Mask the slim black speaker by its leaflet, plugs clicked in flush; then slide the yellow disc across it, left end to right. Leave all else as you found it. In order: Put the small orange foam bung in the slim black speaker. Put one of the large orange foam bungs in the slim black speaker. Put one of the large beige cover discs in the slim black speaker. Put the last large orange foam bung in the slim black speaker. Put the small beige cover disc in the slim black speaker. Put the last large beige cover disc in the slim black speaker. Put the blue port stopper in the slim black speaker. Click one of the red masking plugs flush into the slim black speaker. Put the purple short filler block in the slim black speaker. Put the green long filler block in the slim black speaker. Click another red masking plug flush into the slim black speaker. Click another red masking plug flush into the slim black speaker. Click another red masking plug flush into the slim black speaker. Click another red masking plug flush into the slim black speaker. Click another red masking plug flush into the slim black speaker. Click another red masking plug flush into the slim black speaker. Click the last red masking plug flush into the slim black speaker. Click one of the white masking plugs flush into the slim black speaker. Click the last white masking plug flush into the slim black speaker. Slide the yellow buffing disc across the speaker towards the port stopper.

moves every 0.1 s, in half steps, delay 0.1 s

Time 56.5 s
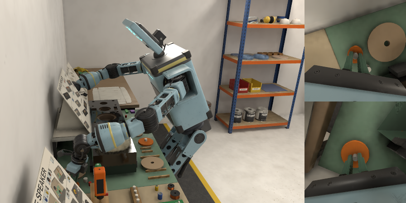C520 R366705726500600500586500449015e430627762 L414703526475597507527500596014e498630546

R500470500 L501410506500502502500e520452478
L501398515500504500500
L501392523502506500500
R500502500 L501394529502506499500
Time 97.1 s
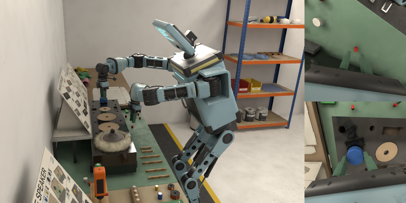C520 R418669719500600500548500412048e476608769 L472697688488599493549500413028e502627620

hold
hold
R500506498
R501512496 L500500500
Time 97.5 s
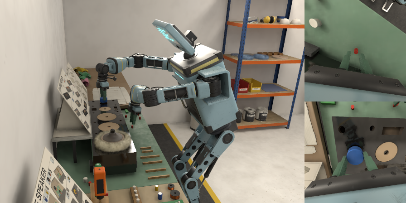C520 R418668719500600500548500412048e476607769 L472699688488599493549500413028e503627621

R500514498 L500508498
R500512500 L503518497
R500514500 L503522497
R500516500 L500522498
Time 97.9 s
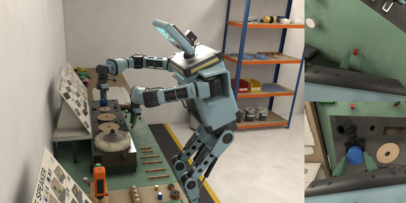C520 R418671719500600500548500412048e476609769 L472701687488599493549500413028e503629620

R500520500 L500516500
R500520500 L500508500
R500512500 L500502500
hold
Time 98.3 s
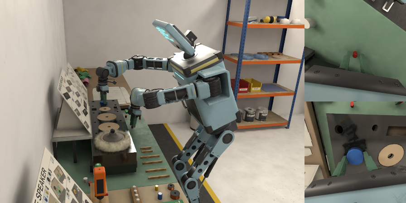C520 R418675719500600500548500412048e476611769 L472704687488599493549500413028e503630621

L500500500
hold
R500500500500500500513 L500500500500500500472
hold
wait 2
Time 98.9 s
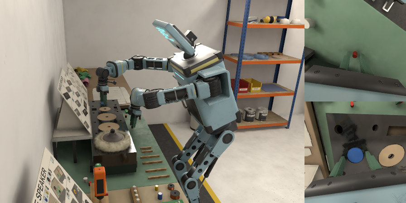C520 R418676719500600500548500412061e476611769 L472704687488599493549500413028e503631621

hold
hold
hold
hold
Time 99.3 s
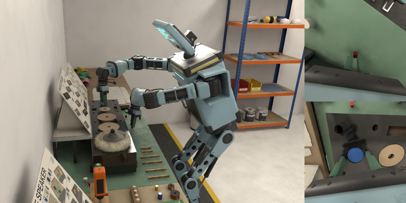C520 R418676719500600500548500412061e476611769 L472704687488599493549500413013e503631621

R500494500
R500466500 L500492500
R500440500 L500484500
R500454500 L500474500
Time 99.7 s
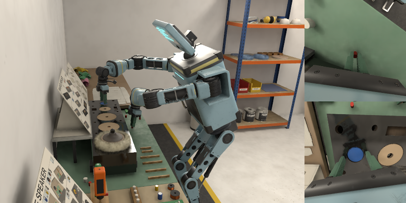C520 R418673719500600500548500412061e476610769 L472703687488599493549500413012e503630620

R500484500 L500470500
R500500500 L500474500
L500482500
L500492500
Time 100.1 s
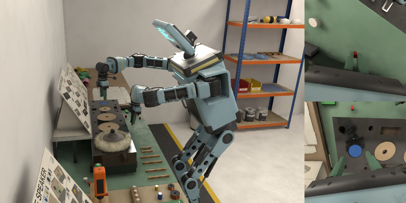C520 R418667719500600500548500412061e476607769 L472697687488599493549500413012e503628619

hold
hold
R524500520500502502500e514492536 L497466497e496476493
R548500540499504504500 L494430490e492456484
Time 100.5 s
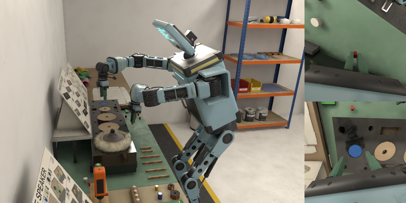C520 R418667719500600500548500412061e476608769 L472696687488599493549500413012e502627619

R565500556497506505500 L489408477500504500500e493448470
R574508561497506505493 L483408461500508498500e496448458
R574512561497508505500 L473416442500510498500
R574518561497508505500 L468430429498512500500
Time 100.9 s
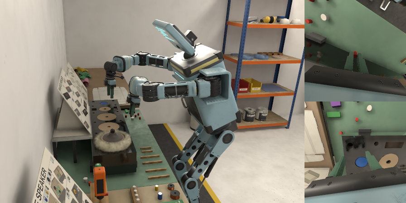C520 R431667730496600499545500411061e485606787 L469679682487599494546501411012e501616613

R574522561497506505500 L462448419498514500500
R572528560497506503500 L460466410498516500500
R569536557499506504500 L455482403500516500500
R567546555499506504500 L455494403500516500500e520492435
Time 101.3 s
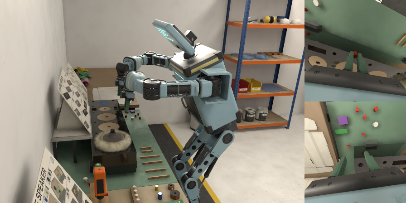C520 R447672743492600496540500408054e500609804 L462667665487599495536500407012e503610599

R562556550497506503500 L461500415498514500500
R557564546497506503500 L469500433498512501500
R548574542499506504500 L482502463
R537580533 L493500488500502500500
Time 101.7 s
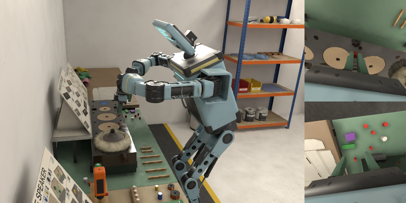C520 R459682753489599496536500407054e515612815 L454666648487599496527500404012e507609587

R522576520500502502500 L500500500
R510562511
R503536503
hold
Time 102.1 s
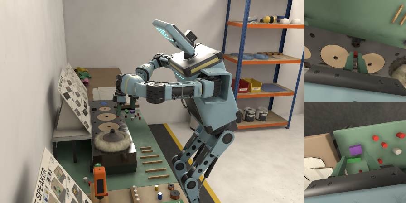C520 R466700759486599495534500406054e518615816 L453666645487599497525500403012e507609586

L500500500
hold
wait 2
R503508497500498500500
R505516495
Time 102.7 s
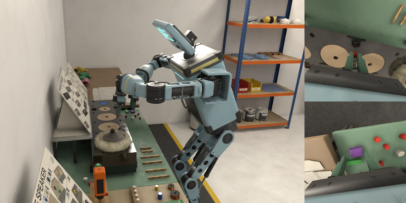C520 R466701759486599495534500406054e518615816 L453666645487599497525500403012e507610586

R503520497500498498500
R500520498e487502493
R500516498e491498496
R500508500
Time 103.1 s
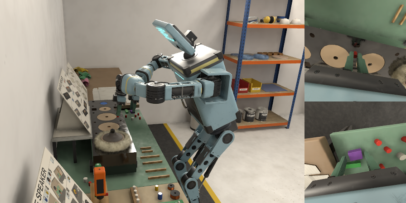C520 R467705758487599495536500407054e516616815 L453666645487599497525500403012e507609586

hold
hold
R500500500500500500460
R500500500500500500460
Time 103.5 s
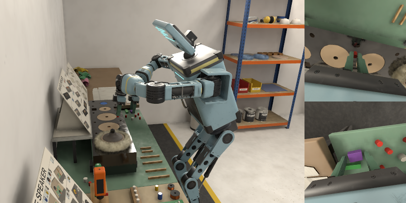C520 R467706758487599495536500407054e516616815 L453666645487599497525500403012e507609586

R500500500500500500460
R500500500500500500490
R498486500500500500490
R497458497500500500490
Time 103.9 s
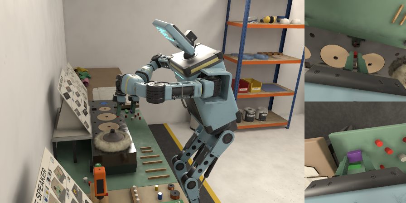C520 R467706758487599495536500407039e516616815 L453666645487599497525500403012e507609586

R492430490
R486412480
R474408469500502500500
R466412459
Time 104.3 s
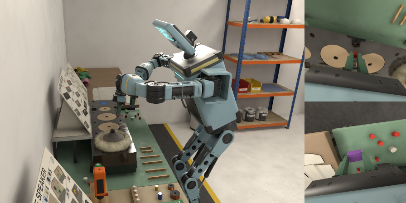C520 R465692756487599495535500406039e517613816 L453666645487599497525500403012e507609586

R459420449500502500500
R450428443500502500500e439480463
R445438438500504500500e431476453
R442446433500504500500
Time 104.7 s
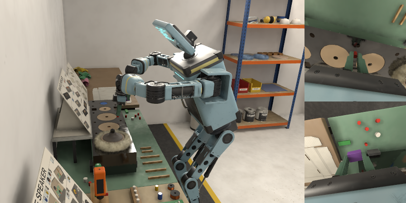C520 R456675746487599495534500406039e508610811 L453666645487599497525500403012e507609586

R439458428
R436466425500502500500
R434474423500504500500
R433480420500504502500
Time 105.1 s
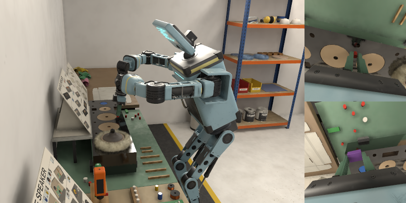C520 R443665730487599496531500405039e492607797 L453666645487599497525500403012e507609586

R433488420500504502500e444488415
R433494420500504502500
R432496422500504502500
R433500420500504500500
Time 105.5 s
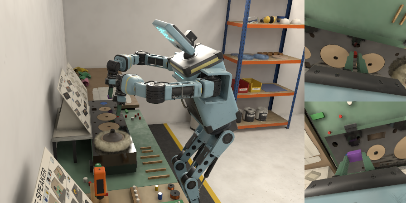C520 R428662713487599496528500404039e480605778 L453666645487599497525500403012e507609586

R431502420
R431502420500504502500
R442506433
R458516451500502502500
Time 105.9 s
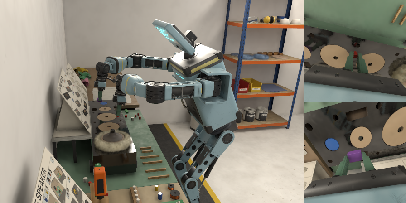C520 R413662695488599497525500403039e472606754 L453666645487599497525500403012e507609586

R473532473e497512450
R488550491e499520479
R496548501e501522496
R499526504
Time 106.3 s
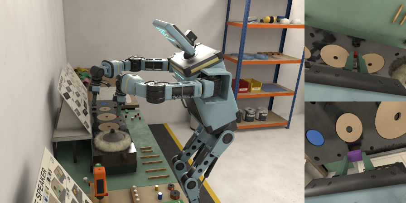C520 R407668688487599497525500403039e471609742 L453666645487599497525500403012e507609586

hold
R502502500
hold
R498504500
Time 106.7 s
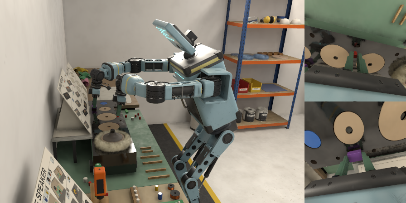C520 R407671688487599497525500403039e471611742 L453666645487599497525500403012e507609586

R498510500
R500514498
R500512498
R500510500
